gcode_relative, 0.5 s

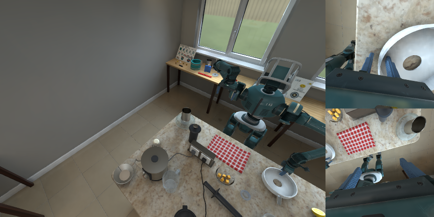R 355 -218 486, 0 0 -100, 0 -100 0, 110. L 319 393 21, 6 2 -100, 100 3 6, 34. Base. Camera 1279 53 1161, -49 -53 -69, -71 70 -3

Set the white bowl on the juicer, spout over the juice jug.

T2 G91 G1 X-0.1 Y0.0 Z-0.4 A0.0 B0.0 C0.0 S0.2
